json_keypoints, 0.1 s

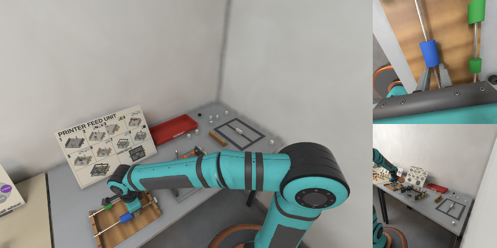R 561 223 31, 0 0 -100, 96 -28 0, 22. Camera 143 375 793, 51 -61 -61, -78 -63 -1
{"arm": {"points": [561.3, 223.0, 151.4, 540.9, 228.5, 31.4, 581.3, 216.9, 31.4]}}

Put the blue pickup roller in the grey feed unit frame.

{"arm": {"points": [560.3, 224.3, 151.1, 551.3, 226.4, 31.1, 570.5, 220.9, 31.2]}}
